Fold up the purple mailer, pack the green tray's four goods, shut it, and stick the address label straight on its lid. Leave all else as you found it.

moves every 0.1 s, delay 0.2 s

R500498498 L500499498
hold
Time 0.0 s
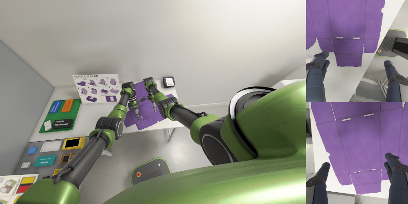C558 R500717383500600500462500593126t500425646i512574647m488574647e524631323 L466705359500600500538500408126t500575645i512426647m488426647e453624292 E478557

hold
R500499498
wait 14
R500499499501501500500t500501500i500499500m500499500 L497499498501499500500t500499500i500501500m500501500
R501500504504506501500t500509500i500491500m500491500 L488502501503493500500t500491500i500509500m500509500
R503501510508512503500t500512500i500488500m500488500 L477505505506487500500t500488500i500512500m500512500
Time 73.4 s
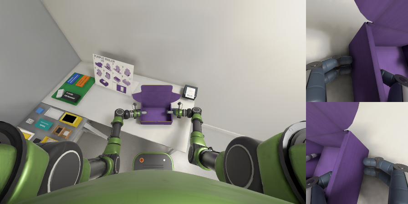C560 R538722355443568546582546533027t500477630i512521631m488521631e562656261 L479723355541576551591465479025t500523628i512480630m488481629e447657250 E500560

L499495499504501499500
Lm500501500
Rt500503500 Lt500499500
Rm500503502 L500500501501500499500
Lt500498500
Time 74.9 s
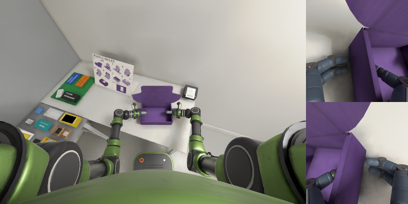C561 R539719353459576551591533525041t500471629i512526631m488533632e559656249 L479719352538575554593468480038t500529630i512474631m488474631e447657243 E500560

R500443484501510487500 L499444484500490513500
R501448486501508489500m500496499 L499448486500492511500
R501462490501506493500 L499462490500495507500
R501478495 L499479495500497504500
hold
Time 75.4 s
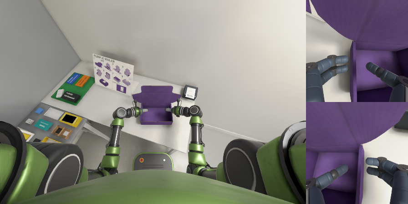C560 R540698349480581556598515513037t500472629i512526631m488527631e556656236 L478698348517580557598485491037t500528629i512474631m488473631e447656232 E500560

L500498499
hold
hold
hold
hold
R500501499 L500500498
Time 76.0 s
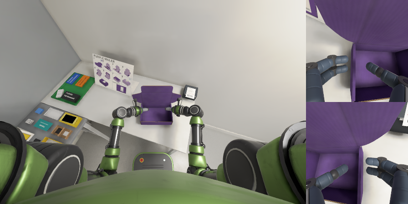C560 R540696348482581556598514512037t500472629i512526631m488527631e556656234 L478696347515581557599486492037t500528629i512474631m488473631e446656231 E500560

R500501498 L499500497
hold
hold
hold
hold
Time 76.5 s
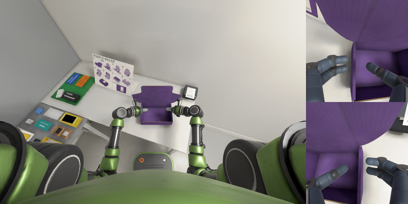C560 R540696348482581556598514512037t500472629i512526631m488527631e556656234 L478696347516581557599486492037t500528629i512474631m488473631e446656230 E500560

hold
Lt500503503i500497502m500497502
Lt500521510i500480510m500480510
Lt500547510i500451510m500451510
Lt500563499i500434498m500434498
Lt500554490i500442488m500443488
Li500466486m500466486
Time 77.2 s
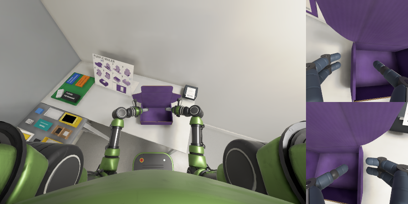C560 R540696348482581556598514512037t500472629i512526631m488527631e556656234 L478696347516581557599486492126t500579639i512420640m488420640e446656230 E500560

Lt500516491
hold
hold
Rt500497502i500503502m500503502
Rt500479510i500520510m500520510
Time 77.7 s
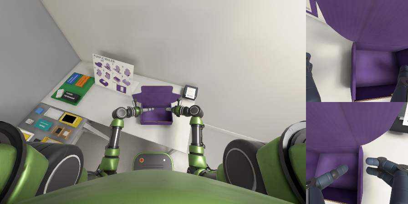C560 R540696348482581556598514512037t500472629i512526631m488527631e556656234 L478696347516581557599486492126t500603627i512398629m488398629e446656230 E500560

Rt500453510i500549510m500549510
Rt500437499i500566498m500566498
Rt500446490i500558488m500557488
Ri500534486
Rt500484491
hold
